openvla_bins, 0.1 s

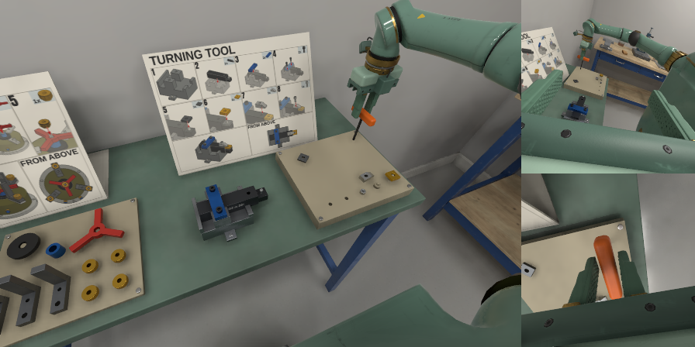R 271 -167 652, 0 64 77, 93 -28 23, 26. L -334 -34 198, 91 -27 31, 41 61 -67, 110. Base. Head -21 50. Camera 484, 0 -64 -76

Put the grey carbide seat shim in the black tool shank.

127 124 123 128 127 128 61 128 128 128 128 128 128 255 128 128 128 128 128
